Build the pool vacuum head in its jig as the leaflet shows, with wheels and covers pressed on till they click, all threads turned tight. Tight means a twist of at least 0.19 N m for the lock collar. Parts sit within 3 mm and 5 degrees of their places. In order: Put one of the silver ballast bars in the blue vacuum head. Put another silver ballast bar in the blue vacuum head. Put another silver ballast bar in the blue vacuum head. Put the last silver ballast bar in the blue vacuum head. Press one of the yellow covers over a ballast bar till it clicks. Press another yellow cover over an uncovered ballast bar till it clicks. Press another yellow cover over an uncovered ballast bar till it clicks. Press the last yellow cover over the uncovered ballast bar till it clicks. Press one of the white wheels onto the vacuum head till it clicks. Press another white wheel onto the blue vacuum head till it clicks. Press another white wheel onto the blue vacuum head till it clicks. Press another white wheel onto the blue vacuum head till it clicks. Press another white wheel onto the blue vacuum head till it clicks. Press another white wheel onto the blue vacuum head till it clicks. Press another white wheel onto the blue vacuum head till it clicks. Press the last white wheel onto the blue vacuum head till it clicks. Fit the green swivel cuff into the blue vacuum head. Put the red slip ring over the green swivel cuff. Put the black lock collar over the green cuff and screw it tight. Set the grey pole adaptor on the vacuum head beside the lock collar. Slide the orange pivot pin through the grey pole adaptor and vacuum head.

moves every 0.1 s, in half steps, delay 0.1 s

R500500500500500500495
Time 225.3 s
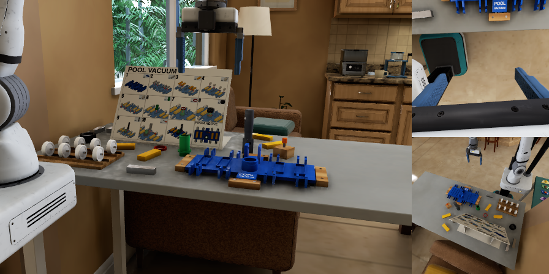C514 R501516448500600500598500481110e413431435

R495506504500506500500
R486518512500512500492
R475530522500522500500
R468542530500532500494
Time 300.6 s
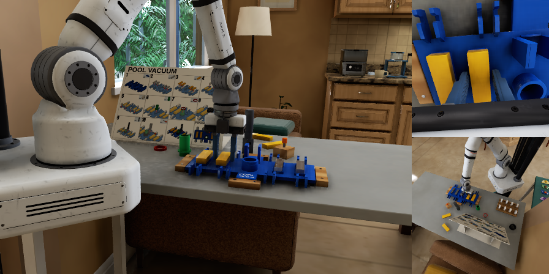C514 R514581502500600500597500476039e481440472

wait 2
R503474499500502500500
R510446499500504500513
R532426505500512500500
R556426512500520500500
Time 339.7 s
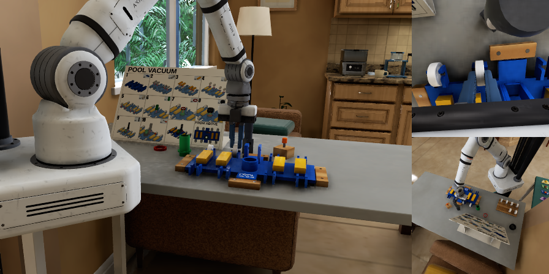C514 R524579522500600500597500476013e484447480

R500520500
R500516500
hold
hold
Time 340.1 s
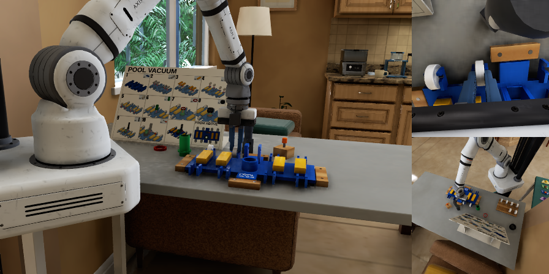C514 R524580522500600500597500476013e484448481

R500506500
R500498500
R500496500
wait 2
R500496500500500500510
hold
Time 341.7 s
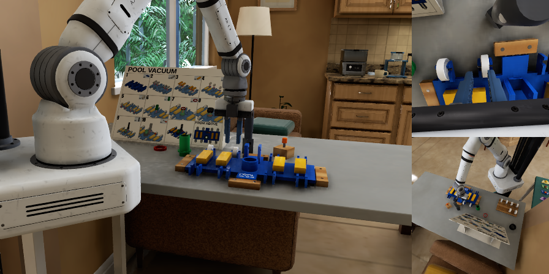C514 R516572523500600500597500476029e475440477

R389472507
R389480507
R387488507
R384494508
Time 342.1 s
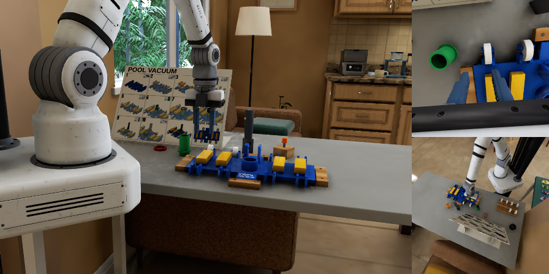C514 R493566524500600500597500476036e461433476

R384498508
R386500509
R386500509
R384500508
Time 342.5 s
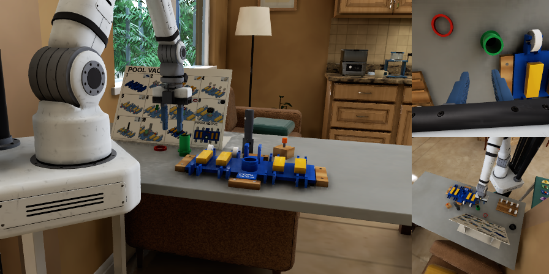C514 R468566526500600500597499476036e449430476

R385500506
R385500506
R386500509
R384500511
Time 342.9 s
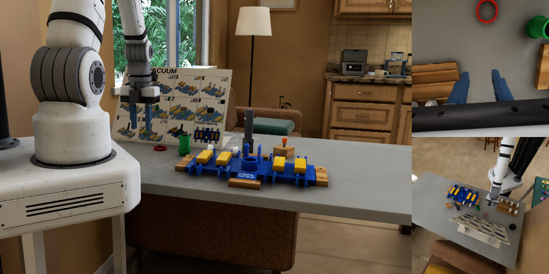C514 R444566527501600500597499476036e437429476

R384500511
R384502508
R384502508
R386506509
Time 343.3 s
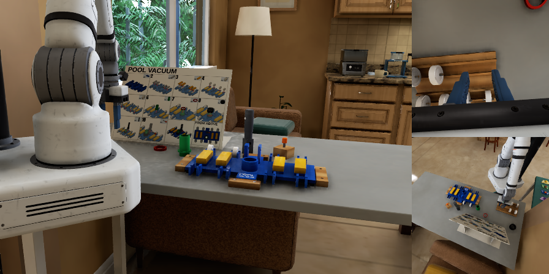C514 R423566529501600500597499476036e428429477

R394510510
R427518506
R463522504
R489516503
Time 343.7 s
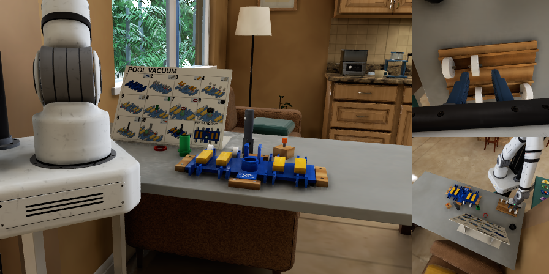C514 R401569530501600500597499476036e416433480

hold
hold
hold
R500508500
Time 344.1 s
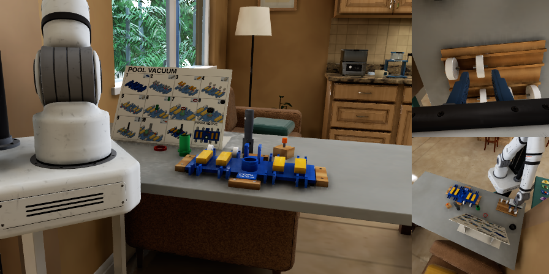C514 R400570530500600500597500476036e416433481

R500518500500500500489
R499528502
R499530502
R500524500
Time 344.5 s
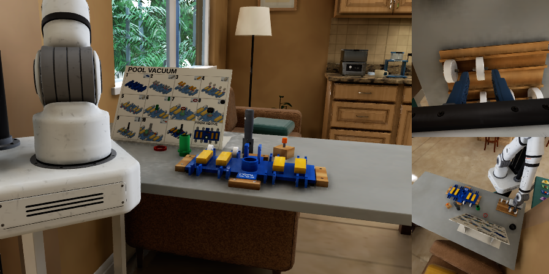C514 R400573530500600500597500476034e415435483

R500512500
R501506498
hold
hold
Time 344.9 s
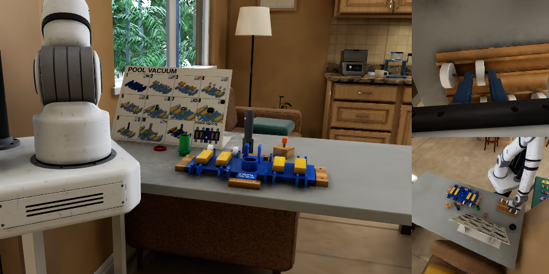C514 R400577530500600500597500476025e415437486

R500498500500500500475
hold
hold
hold
hold
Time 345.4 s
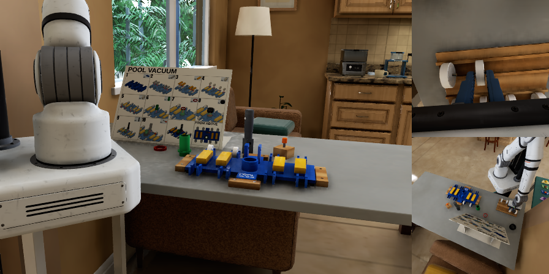C514 R400577530500600500597500476014e415437486

hold
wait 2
R502488501
R509474501
R540464496
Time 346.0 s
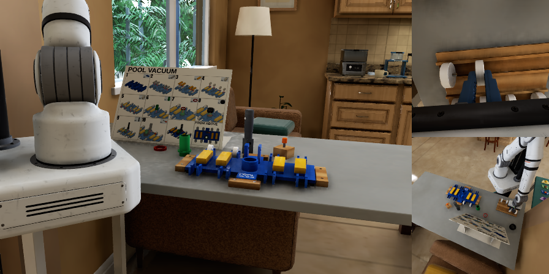C514 R400575530500600500597500476013e416436484

R575462491
R597466490
R604474489
R605480488
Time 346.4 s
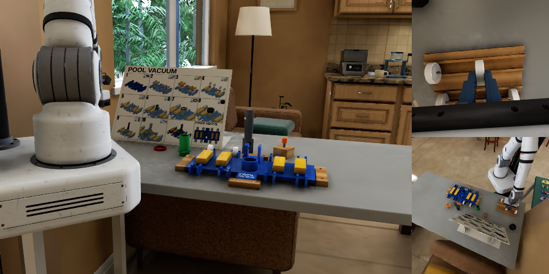C514 R416568529499600500597501476013e427430478

R607480489
R607480489
R608480490
R608482490
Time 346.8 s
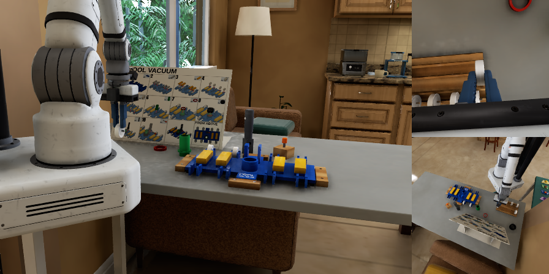C514 R436564527499600500597501476013e435428474

R607480489
R607480489
R608482490
R608486490
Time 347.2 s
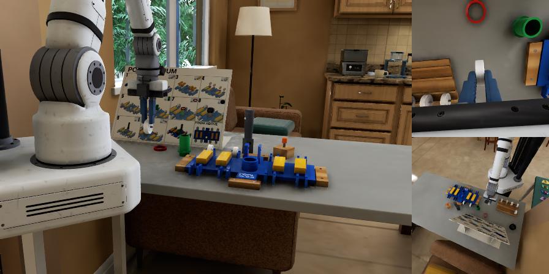C514 R459560524499600500597501476013e445427470

R609488488
R609490488
R608494490
R610498491
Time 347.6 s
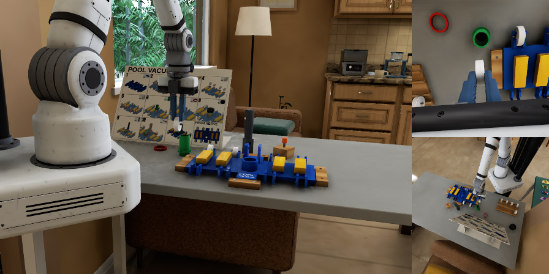C514 R484557522499600500597501476013e457428468

R611498489
R609500488
R608500490
R608500490
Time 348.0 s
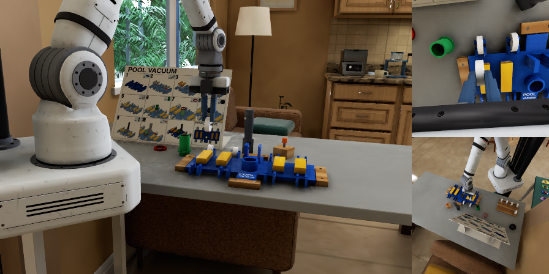C514 R505557520499600500597501476013e465431469

R608500490
R608502490
R608506490
R605518488
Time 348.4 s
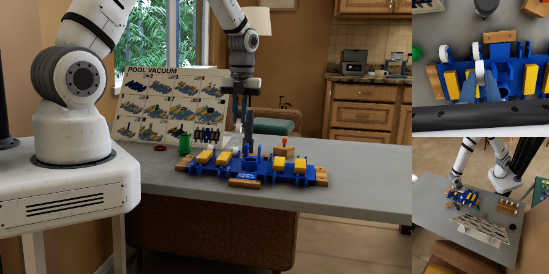C514 R528557518499600500597501476013e477437470

R599530489
R581550492
R560562493
R532552498
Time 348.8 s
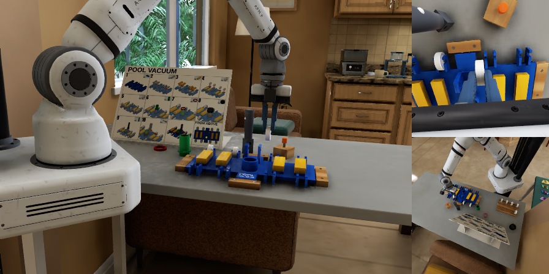C514 R550565515499600500597501476013e493449472

R512530500
R500512500
hold
hold
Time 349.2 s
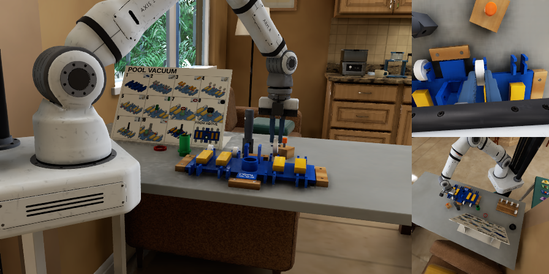C514 R553571515500600500597500476013e495452473

hold
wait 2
R498508499
R498514499
R498520499
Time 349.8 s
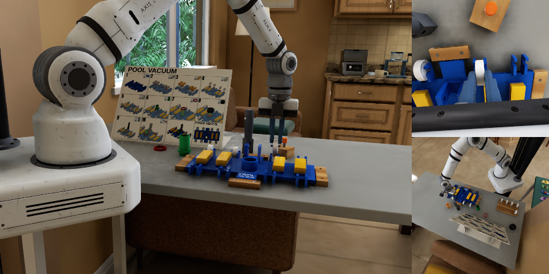C514 R553572515500600500597500476013e496453474

R500522500
R500524500
R500524500
R498524499
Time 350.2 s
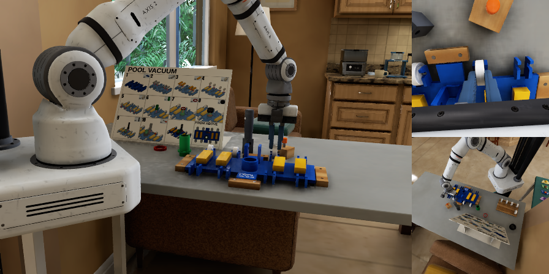C514 R553577515500600500597500476013e497455475

R498522499
R500518500
R500516500
R500518500
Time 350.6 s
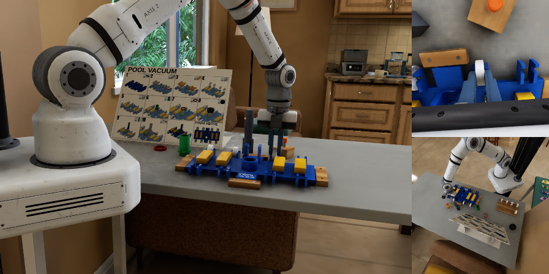C514 R553580515500600500597500476013e499457476

R500516500
R500506500
R500498500
R500496500
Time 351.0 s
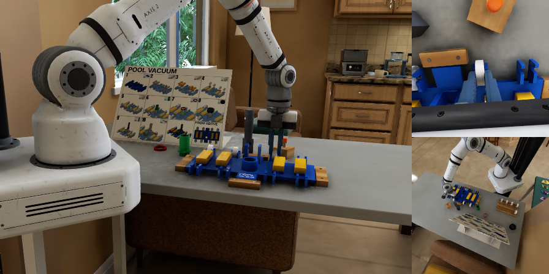C514 R553580515500600500597500476013e498457476

hold
hold
R500496500500500500510
hold
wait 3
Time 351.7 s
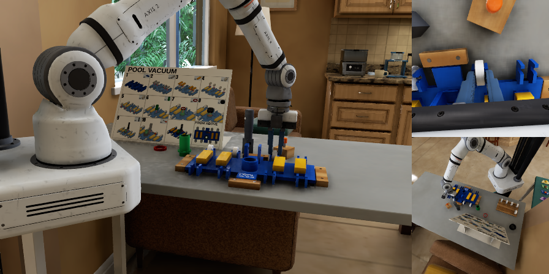C514 R553580515500600500597500476023e498456475

hold
R498500499
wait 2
R495480501
R483458502500500500513
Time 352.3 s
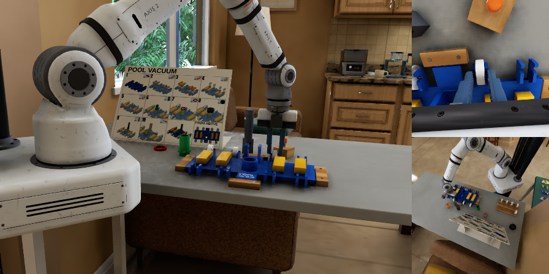C514 R552580515500600500597500476023e498456475

R455442506
R426442507
R405456511
R395474512
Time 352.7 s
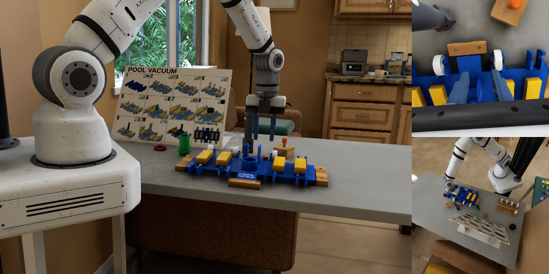C514 R538567517500600500597500476036e487444473

R391488512
R388496513
R388498513
R390500514
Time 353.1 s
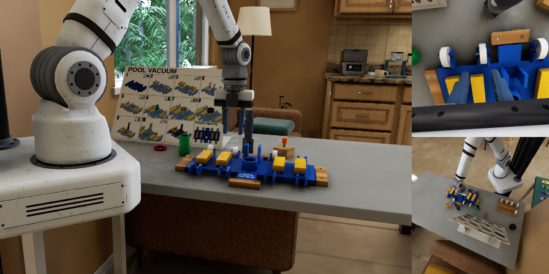C514 R518566519500600500597500476036e477438473

R390500514
R388500513
R388500513
R391500512
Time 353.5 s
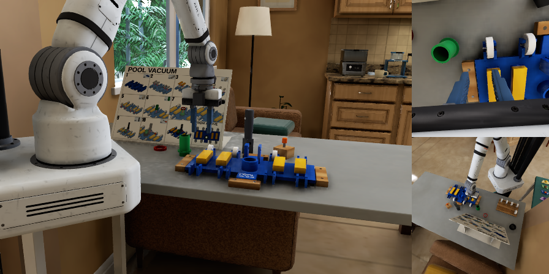C514 R494566522500600500597500476036e465433474

R391500512
R388500513
R388500513
R390500514
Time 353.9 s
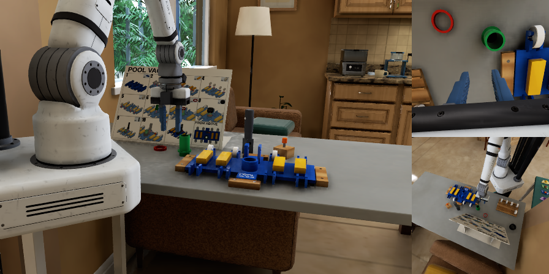C514 R467566524501600500597499476036e450430475

R390500514
R390500514
R388500513
R389500516
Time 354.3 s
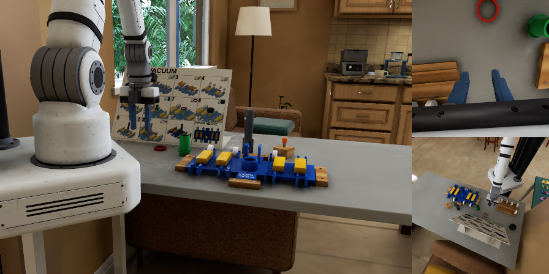C514 R444566527501600500597499476036e438429476

R389498516
R389498516
R387500515
R387502515
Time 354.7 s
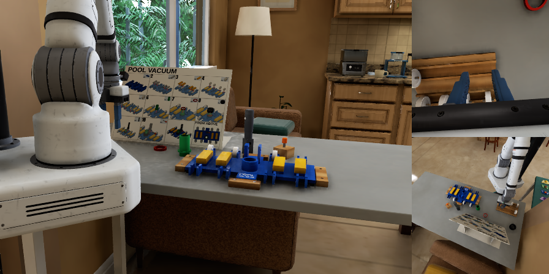C514 R423566529501600500597499476036e430430477

R389502516
R390500514
R391504515
R399510515
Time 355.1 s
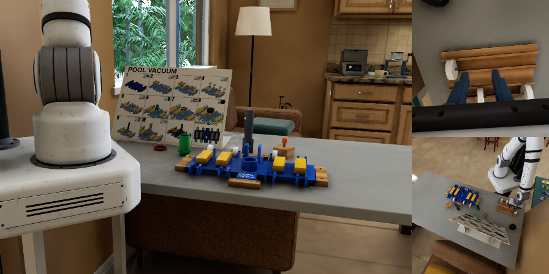C514 R397566532501600500597499476036e415433480

R431518510
R465520505
R489514503
hold
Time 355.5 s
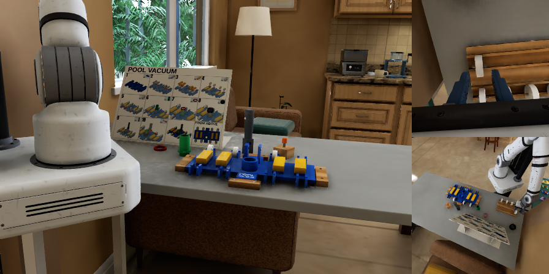C514 R387570533501600500597499476036e410436482

hold
hold
R500508500
R500518500500500500489
R500528500
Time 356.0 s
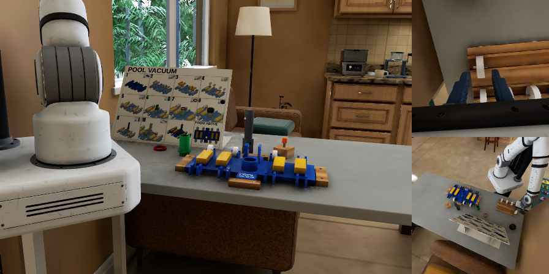C514 R387571534500600500597500476036e409437484

R502530501
R502522501
R500512500
R500506500
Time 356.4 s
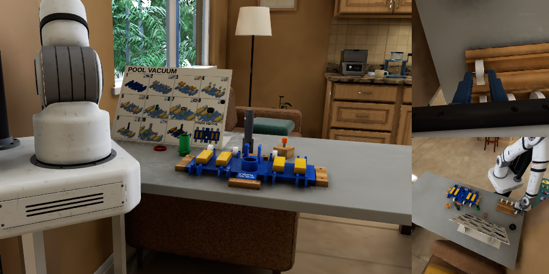C514 R387576534500600500597500476025e408440486

R500502500
hold
R501498498502500501475
hold
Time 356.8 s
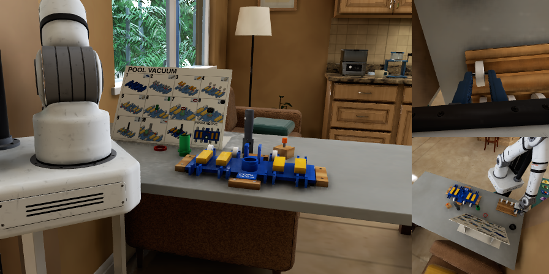C514 R387577534500600500597500476025e407440487

R500500500500500500500
hold
hold
hold
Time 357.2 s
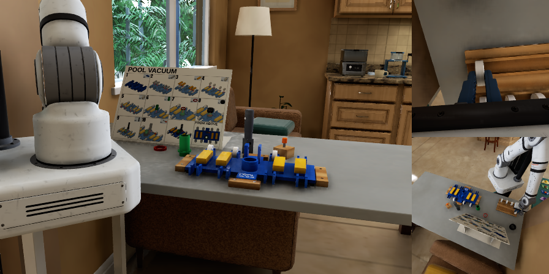C514 R387577534500600500597500476013e408440487

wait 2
R500486500
R508472498
R541460494
R576458489
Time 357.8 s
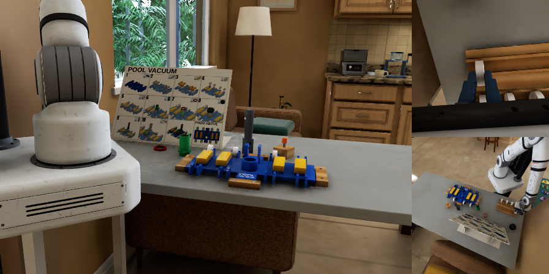C514 R387574534500600500597500476013e409438485

R600466487
R609478485
R610484486
R612484487
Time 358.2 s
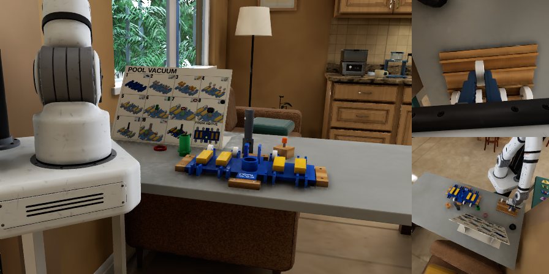C514 R406567531499600500597501476013e420432479

R613484485
R611484484
R611484484
R611486484
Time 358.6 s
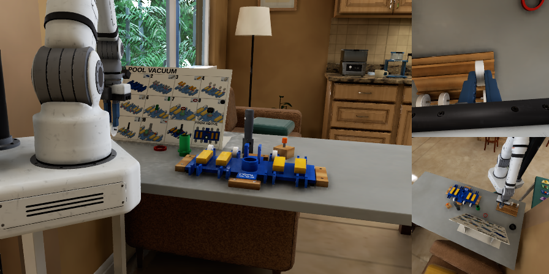C514 R430564528499600500597501476013e432428475

R613486485
R612484487
R612484487
R613484485
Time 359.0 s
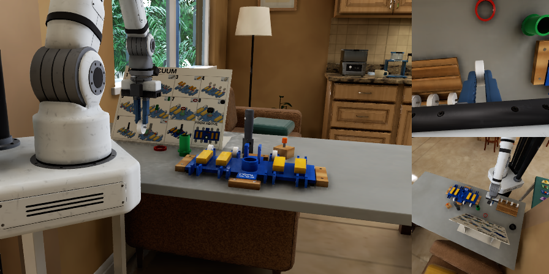C514 R454560525499600500597501476013e443427471

R613488485
R613490485
R612492487
R613494485
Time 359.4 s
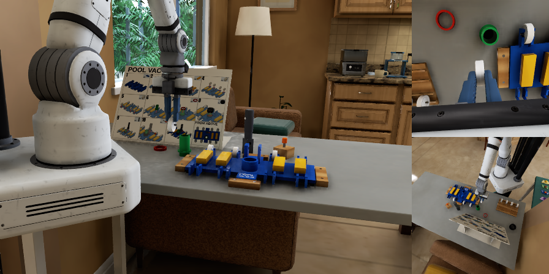C514 R480557522499600500597501476013e455427468

R613496485499500497500
R615498486
R615500486
R613502485
